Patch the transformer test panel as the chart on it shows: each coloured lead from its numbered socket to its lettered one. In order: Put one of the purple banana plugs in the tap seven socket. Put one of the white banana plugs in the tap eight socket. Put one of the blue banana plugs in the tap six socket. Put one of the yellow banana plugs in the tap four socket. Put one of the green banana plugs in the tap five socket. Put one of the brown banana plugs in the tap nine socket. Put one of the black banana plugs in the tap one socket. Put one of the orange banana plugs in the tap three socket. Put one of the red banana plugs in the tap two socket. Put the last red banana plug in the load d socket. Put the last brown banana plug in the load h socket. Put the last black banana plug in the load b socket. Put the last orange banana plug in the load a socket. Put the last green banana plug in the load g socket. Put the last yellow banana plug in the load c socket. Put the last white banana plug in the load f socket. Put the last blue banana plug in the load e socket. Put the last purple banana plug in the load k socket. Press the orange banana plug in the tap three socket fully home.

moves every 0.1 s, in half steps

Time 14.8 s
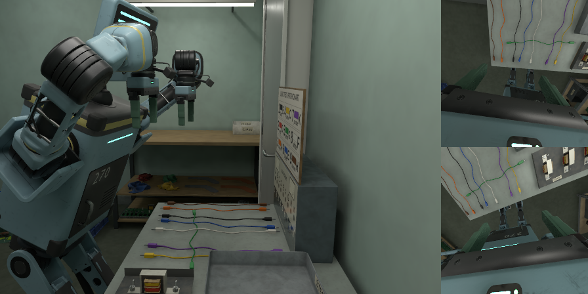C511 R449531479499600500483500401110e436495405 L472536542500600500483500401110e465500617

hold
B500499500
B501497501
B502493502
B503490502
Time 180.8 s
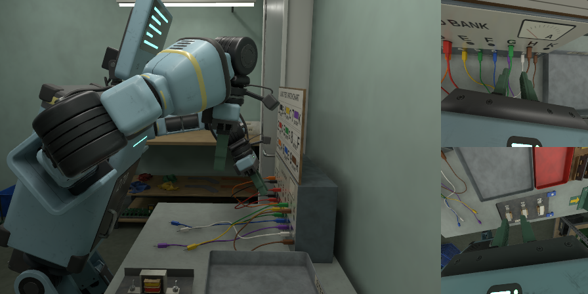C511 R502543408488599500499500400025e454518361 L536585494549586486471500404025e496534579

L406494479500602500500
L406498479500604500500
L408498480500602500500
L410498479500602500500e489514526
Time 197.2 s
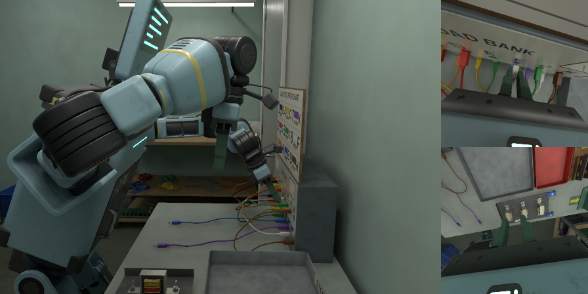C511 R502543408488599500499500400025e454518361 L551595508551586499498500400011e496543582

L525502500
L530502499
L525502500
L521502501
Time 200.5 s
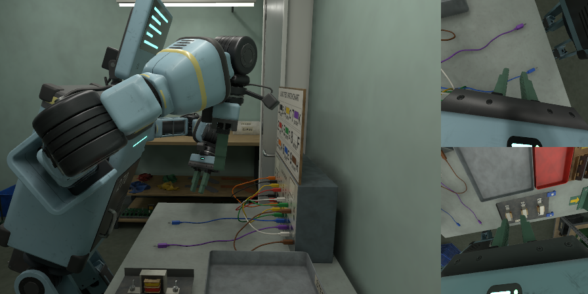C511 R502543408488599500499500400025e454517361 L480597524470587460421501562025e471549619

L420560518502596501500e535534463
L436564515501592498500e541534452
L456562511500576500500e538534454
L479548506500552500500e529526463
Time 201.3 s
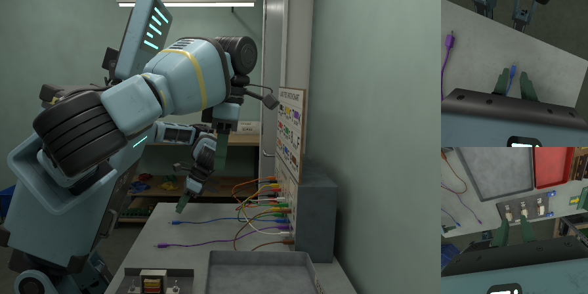C511 R502543408488599500499500400025e454518361 L465614528451587494488500599025e481558608

hold
hold
L499520497500502500500
L497540497
L495546496499502502500
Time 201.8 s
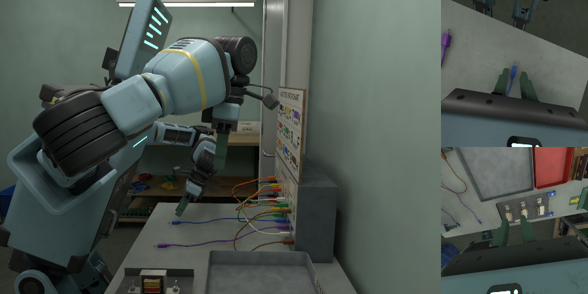C511 R502543408488599500499500400025e454518361 L464618528451587495489500599025e481561607

L494542498
L496532499
L498518499
L500508500
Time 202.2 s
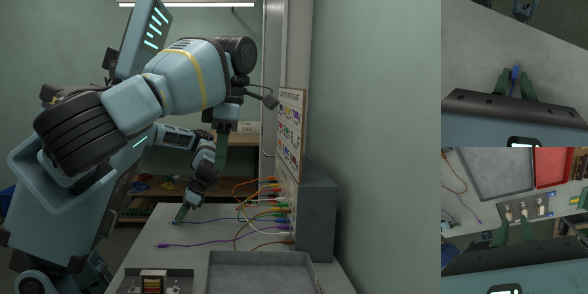C511 R502543408488599500499500400025e454518361 L463625527450586495490500599025e480565606

hold
hold
L500500500500500500475
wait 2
L500502500
hold
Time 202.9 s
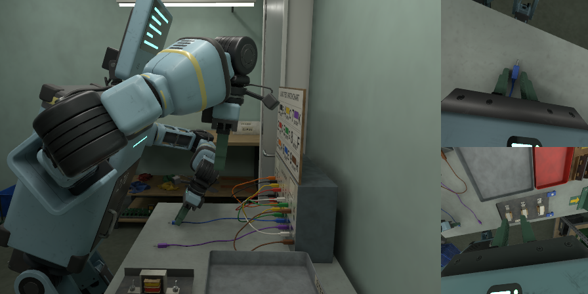C511 R502543408488599500499500400025e454518361 L463625527450586495490500599018e480565606

hold
L501500498
hold
hold
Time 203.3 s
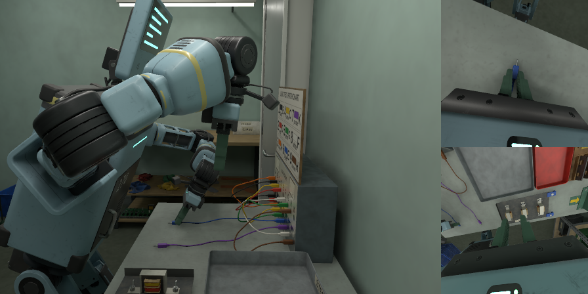C511 R502543408488599500499500400025e454518361 L464625527450586495490500599011e480565606

hold
L502478501500496500500
L508454501500488500500
L528436499500462500500e486458531
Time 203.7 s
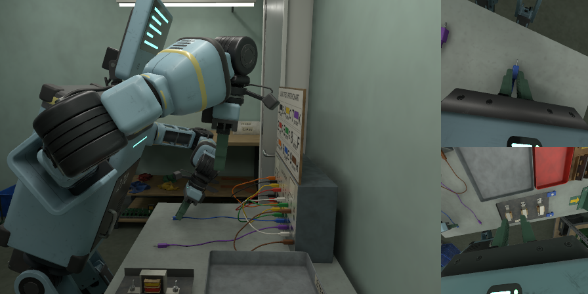C511 R502543408488599500499500400025e454518361 L465619527451587491483500598011e480563607

L547428497500434500500
L563426495499412502500
L571428496499402502500
L573432497499400502500e453460546
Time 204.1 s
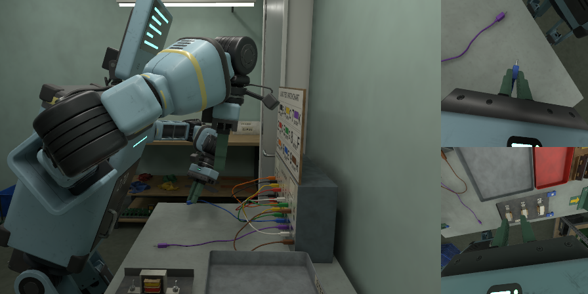C511 R502543408488599500499500400025e454518361 L479603526466587463426500567011e472554618

L571432494500400500500e460458537
L570434493500402500500e467462529
L570436493497404501500e480466515
L571444494497406501500
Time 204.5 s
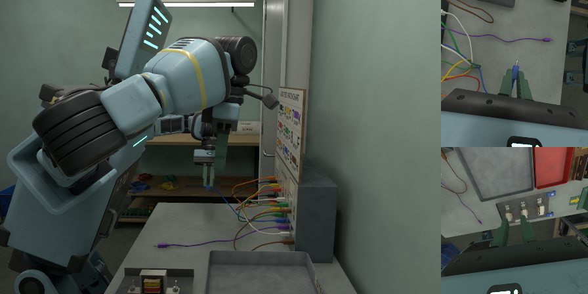C511 R502543408488599500499500400025e454517361 L494589525499586449400500501011e465546624

L573456495499406502500
L578468494500406500500
L584484494500408500500
L593494493497406501500e556504451
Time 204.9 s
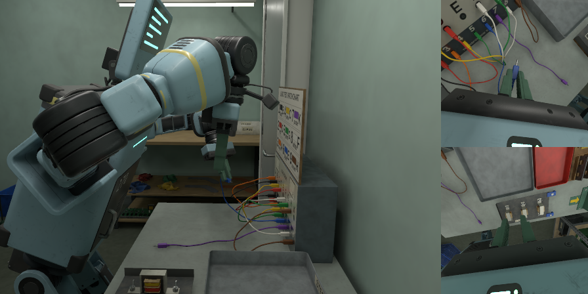C511 R502543408488599500499500400025e454518361 L511584523531586461422500438011e470541620

L597500492497402501500
L601504493497398501500
L602508491500398500500
L595528493500416500500
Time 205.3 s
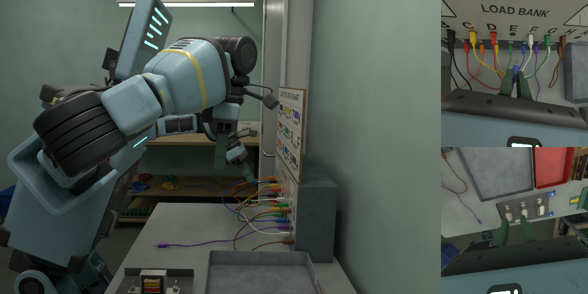C511 R502543408488599500499500400025e454518361 L533585521550586491483500402011e485542604

L580560495500450500500e537522440
L563566500500480500500
L550540502500494500500
L531518502
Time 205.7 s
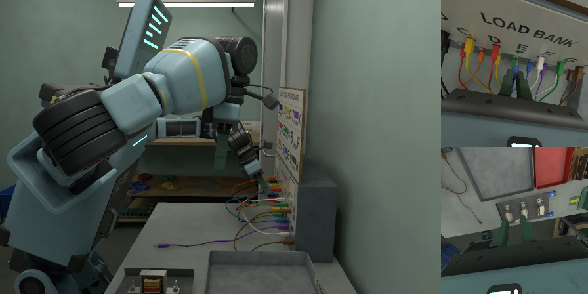C511 R502543408488599500499500400025e454517361 L546595521551586499498500400011e490547595

L513504500
L503502499
hold
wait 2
L504502499
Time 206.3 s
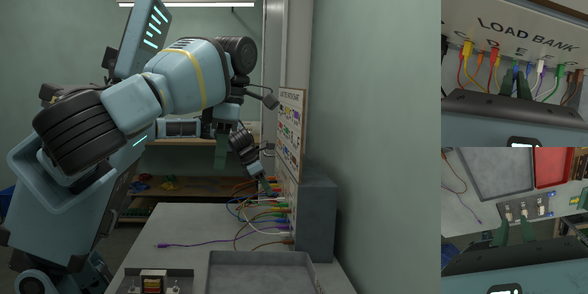C511 R502543408488599500499500400025e454517361 L546595521551586499498500400011e491547594

L509502499500502500500
L511502497
L511500497
L511500499
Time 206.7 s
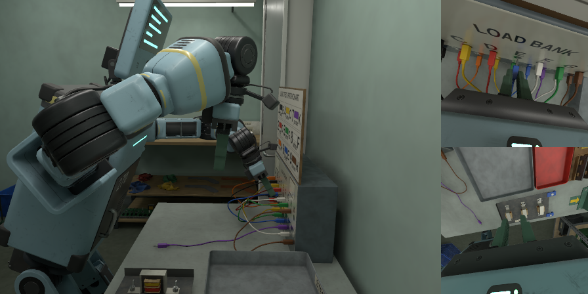C511 R502543408488599500499500400025e454517361 L549595521551586498497500400011e491547593

L511500499
L508500501
hold
hold
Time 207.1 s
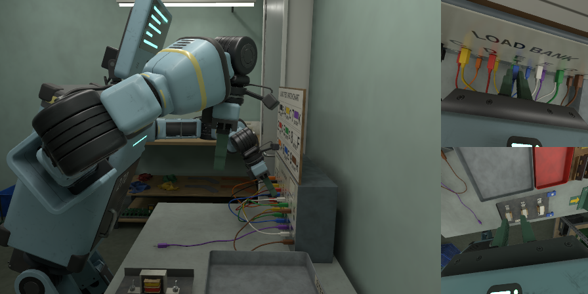C511 R502543408488599500499500400025e454517361 L550596521550586499497500400011e491548593

hold
L509498499
L519498500
L525500500
L526500498
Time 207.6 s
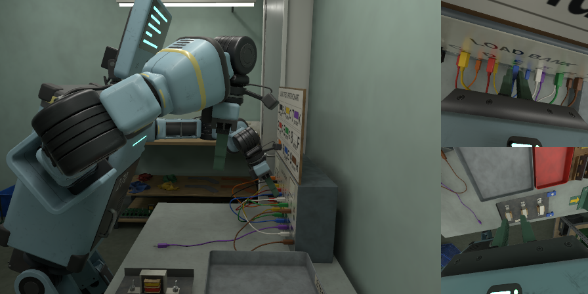C511 R501543408488599500499500400025e454517361 L552595521550587499497500400011e492548592

L521500499
hold
L504500499
L494500500
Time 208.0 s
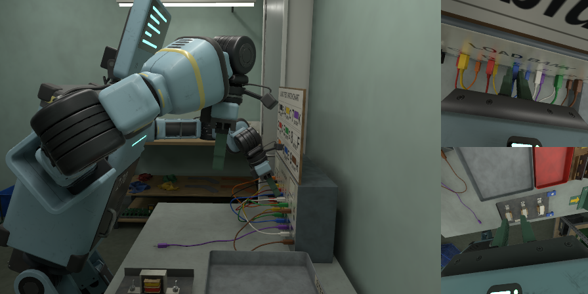C511 R501543408488599500499500400025e454517361 L553595521550587499497500400011e492548591

L492500499
L492498499
hold
hold
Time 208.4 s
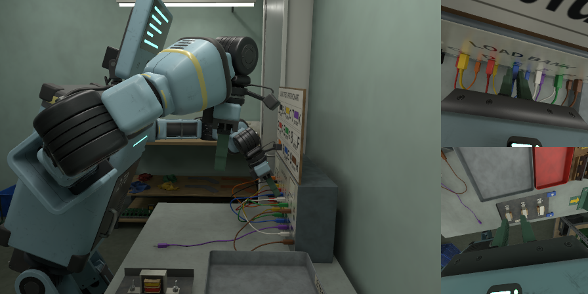C511 R502543408488599500499500400025e454517361 L553596521551586499497500400011e492548592

L492498499499500502511
hold
hold
hold
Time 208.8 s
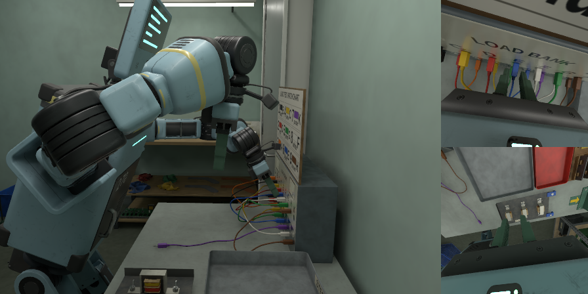C511 R502543408488599500499500400025e454517361 L551595520551586498497500400022e491548592

L500500500
L487486500e501484503
L472470501500500500503
L458458501500504500500
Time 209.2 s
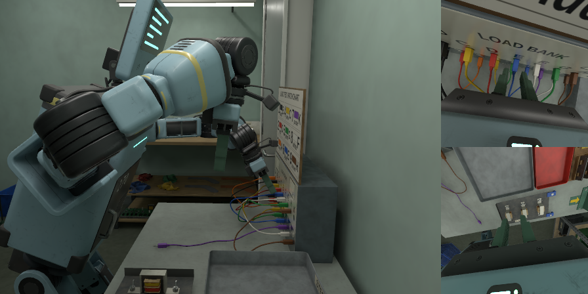C511 R502543408488599500499500400025e454518361 L547591521551586498497500400025e491545593

L447452495501514498500
L427466480500542500500
L408482465502570501500
L396492459502590501500e469498549
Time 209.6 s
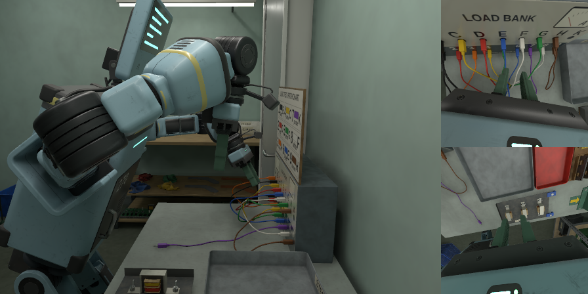C511 R502543408488599500499500400025e454518361 L531585516547586481461500408025e487543600

L390496455500598500500e469500542
L391496454500600500500e477504532
L392498452500600500500e486506516
L392506452500602500500
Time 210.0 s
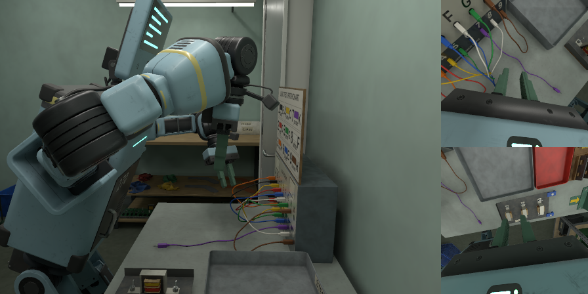C511 R502543408488599500499500400025e454518361 L507584506522586455409501458025e483543607

L396512453500602500500
L397532455500600500500
L401542457500600500500
L404550458500598500500
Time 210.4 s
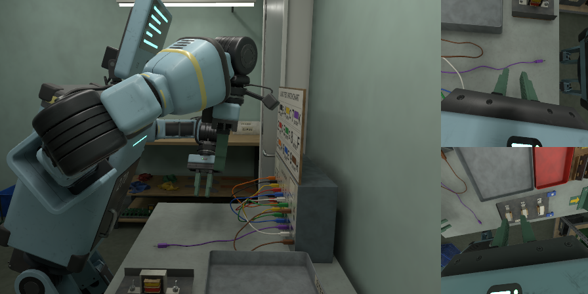C511 R502543408488599500499500400025e454517361 L485591497485587452405500530025e486549602

L404552458500598500500e541538421
L402554457500600500500e543536407
L406554459500600500500e540538393
L421558465499594497500e529540392
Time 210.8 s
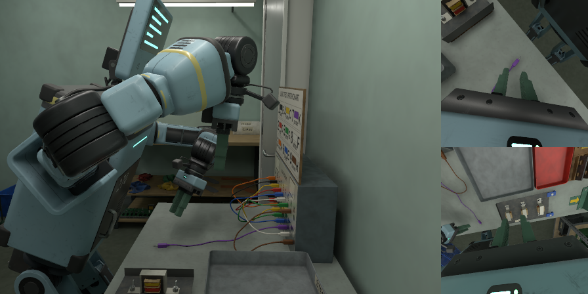C511 R502543408488599500499500400025e454517361 L465603488456586475450500586025e495558582

L441562474499582497500e517538403
L465556486500562500500e509530427
L484540492500540500500
L494520498500518500500
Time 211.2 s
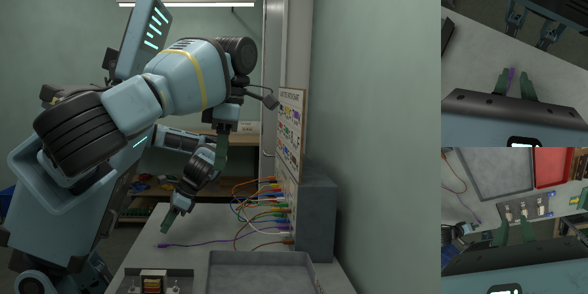C511 R502543408488599500499500400025e454518361 L458613485450586494488500599025e497564566

L498506499
hold
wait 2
L507520498499500497500
L512540496
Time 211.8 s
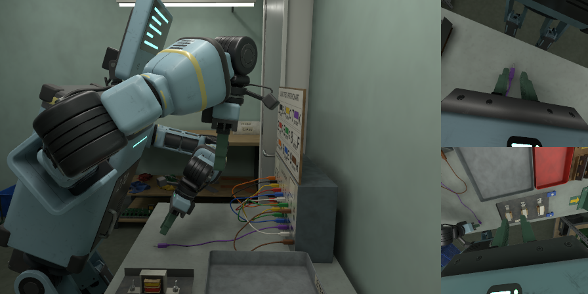C511 R502543408488599500499500400025e454518361 L459615485451587494488500599025e497565565

L508548496
L499544496
L499532497
L498520499
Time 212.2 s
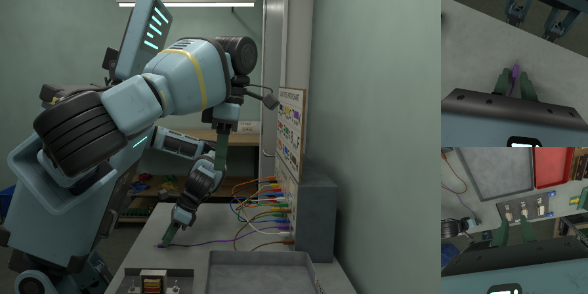C511 R502543408488599500499500400025e454518361 L459624485451587494489500599025e495570565

L500508500
hold
L500500500500500500475
L500502500
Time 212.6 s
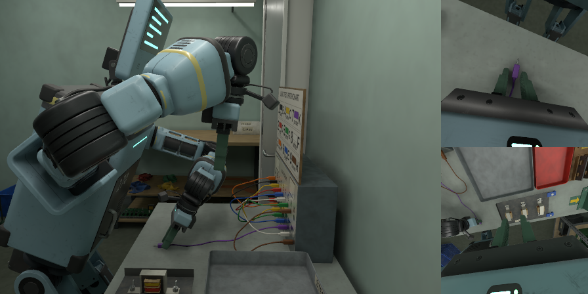C511 R502543408488599500499500400025e454518361 L459625485451587494489500599023e495571565

hold
hold
hold
hold
L504480499500496500500
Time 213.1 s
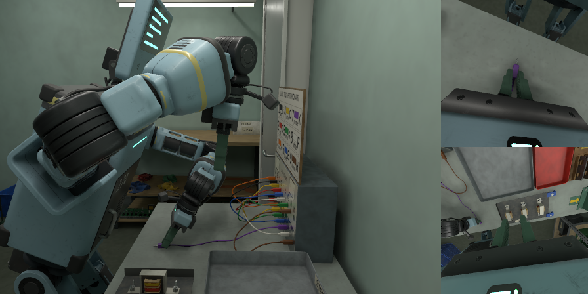C511 R502543408488599500499500400025e454518361 L459625485451587494489500599011e495571565

L511454499500488500500
L528436497500462500500e506462534
L551428494499434502500e501458555
L568426491499414502500e495458566
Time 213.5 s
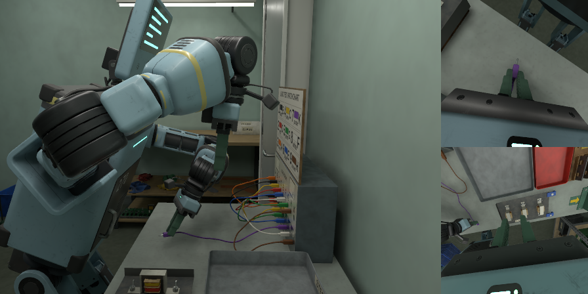C511 R502543408488599500499500400025e454517361 L466613483454587481462500592011e496564572

L573430488501404503500e494460563
L576434487499400502500e493456553
L576434485499398502500e495452540
L576432485499400502500e498448525
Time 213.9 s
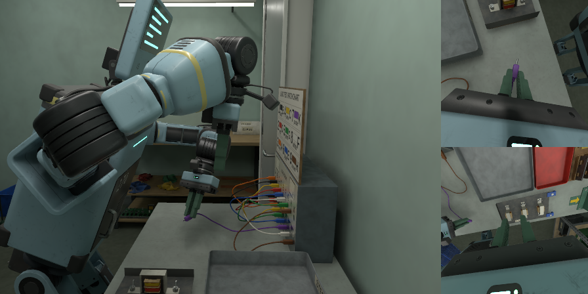C511 R502543408488599500499500400025e454517361 L482598481479587455410500544011e495555583

L576436487499402502500e501448509
L578442488499402502500e505450491
L583450485499400502500e511454474
L590468483499398502500e515462454
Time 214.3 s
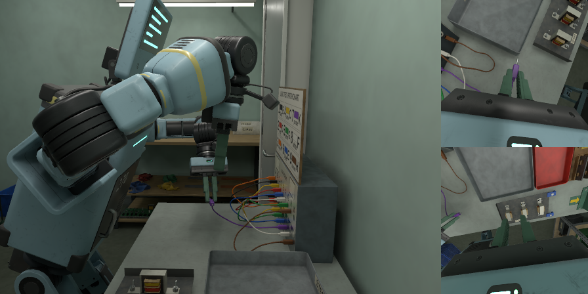C511 R502543408488599500499500400025e454517361 L499586478514587452404500473011e496544582

L596486483499398502500e516472438
L601496483499398502500e517480423
L603502481499398502500e515486410
L605508482500398500500e510492398
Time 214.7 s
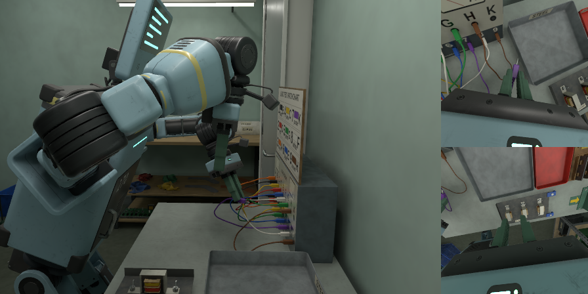C511 R502543408488599500499500400025e454518361 L520584474543587474448500414011e499540566

L602514483500404500500e504498392
L589542487500432500500e500518422
L573570495500464500500e499536451
L557560500
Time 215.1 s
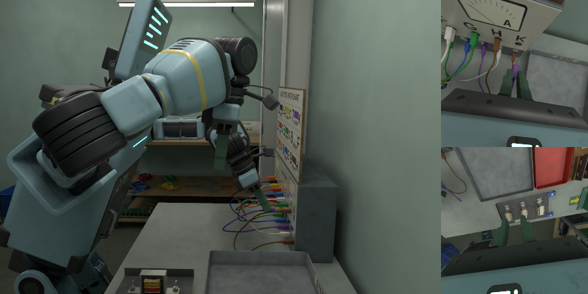C511 R502543408488599500499500400025e454518361 L539592471551586498497500400011e499543549

L544528500500498500500
L525510500
hold
hold
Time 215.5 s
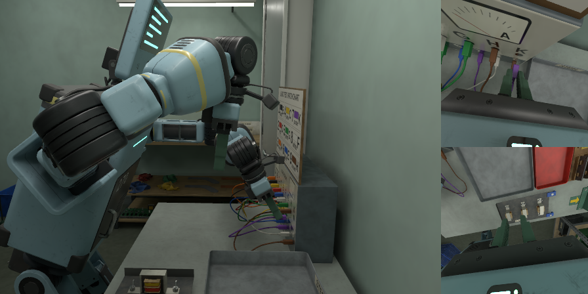C511 R502543408488599500499500400025e454517361 L545595471551586499498500400011e499545547

hold
hold
L503502499499500502500
L508502496
L511502497
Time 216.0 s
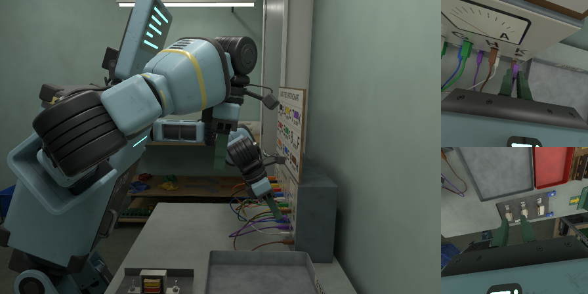C511 R502543408488599500499500400025e454517361 L546595471550586499498500400011e499545547

L513500500
L511500499
L511500499
hold
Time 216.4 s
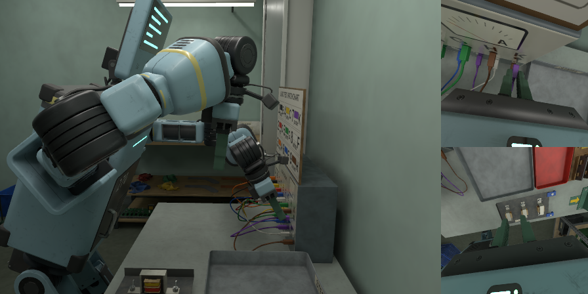C511 R502543408488599500499500400025e454517361 L548595471550587499498500400011e499545546

L508502501500502500500
L504502499
hold
hold
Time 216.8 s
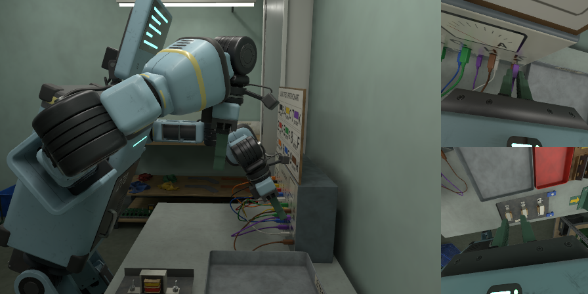C511 R502543408488599500499500400025e454517361 L548595471550587499497500400011e499545546

L513502498
L521502499
L526504498
L530504499
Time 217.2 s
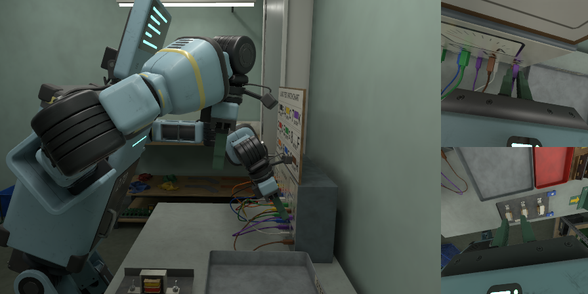C511 R501542408488599500499500400025e454517361 L550595471549587499498500400011e499545545

L528504499
hold
L509504499
L498504499
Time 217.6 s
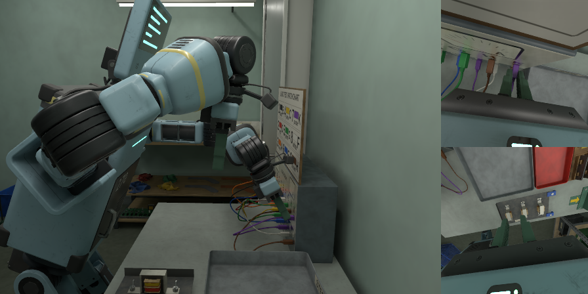C511 R501543408488599500499500400025e454517361 L551595471550587499497500400011e499546544

L494504498
hold
L496502499
hold
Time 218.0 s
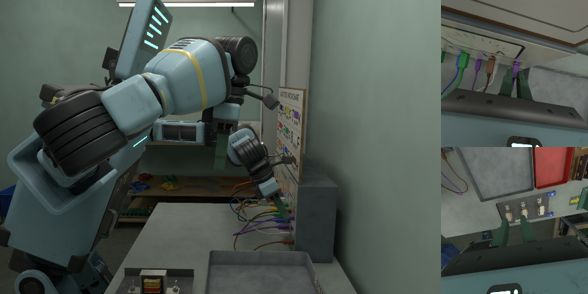C511 R502543408488599500499500400025e454517361 L551595471551586498497500400011e499546545

L496502499499500502511
hold
hold
hold
L497498501
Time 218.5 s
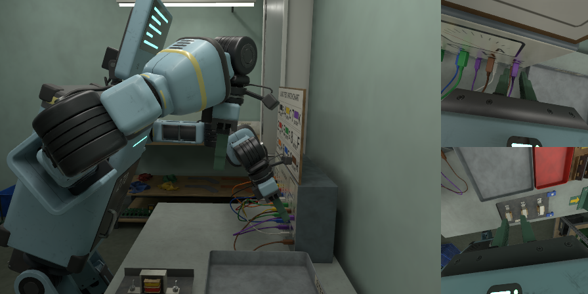C511 R502543408488599500499500400025e454517361 L550595470550586498497500400022e499546545

L487484502e501484504
L472466501500500500503
L458452501
L445446501
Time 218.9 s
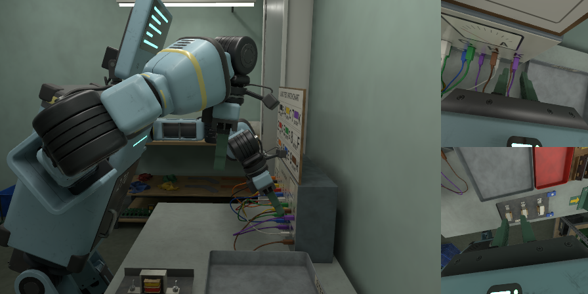C511 R502543408488599500499500400025e454517361 L545589471550586498497499400025e499542547

L426434501
L409428502e497454508
L400426503e495448503
L405430502502500501500
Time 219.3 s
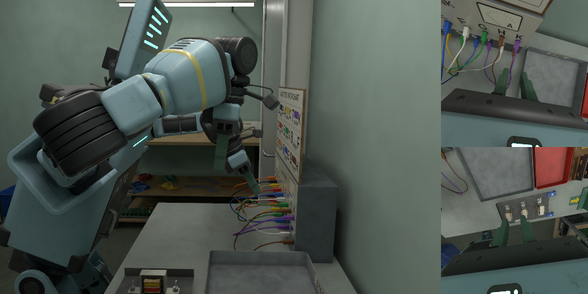C511 R502543408488599500499500400025e454517361 L529576471550586498497499400025e499533550

L426446501
L449466500
L475484500
L491494501
